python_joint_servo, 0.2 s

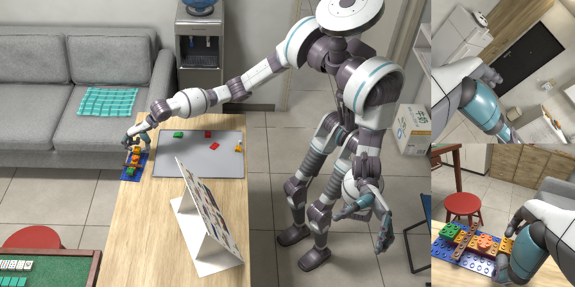R joints 36 35 -7 84 20 -62 52, 786 -495 50, 20 22 -95, 76 -65 1, 24, tips 24 27 134, 25 88 135, 9 54 83. L joints 31 17 35 138 -11 -78 94, 542 621 524, 96 21 -16, 22 -98 0, 119, tips 21 14 152, 30 -130 154, 6 -130 154. Torso joints 519. Base. Camera 1315 1076 1616, -39 -62 -68, -85 53 0
right.servo_j([0.623, 0.607, -0.119, 1.474, 0.345, -1.090, 0.901])
right.gripper.move(0.024)
right.move_thumb(0.024, 0.027, 0.134)
right.move_index(0.025, 0.088, 0.135)
right.move_middle(0.009, 0.054, 0.083)
left.servo_j([0.548, 0.297, 0.615, 2.412, -0.191, -1.364, 1.633])
left.gripper.move(0.119)
left.move_thumb(0.021, 0.014, 0.152)
left.move_index(0.030, -0.130, 0.154)
left.move_middle(0.006, -0.130, 0.154)
torso.move(0.519)
base.move(0.000, 0.000, 0.000)

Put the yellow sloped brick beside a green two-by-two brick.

right.servo_j([0.622, 0.611, -0.115, 1.490, 0.348, -1.105, 0.903])
right.gripper.move(0.023)
right.move_thumb(0.024, 0.028, 0.133)
right.move_index(0.025, 0.088, 0.136)
right.move_middle(0.009, 0.054, 0.091)
left.servo_j([0.547, 0.296, 0.616, 2.412, -0.191, -1.363, 1.633])
left.move_thumb(0.021, 0.013, 0.152)
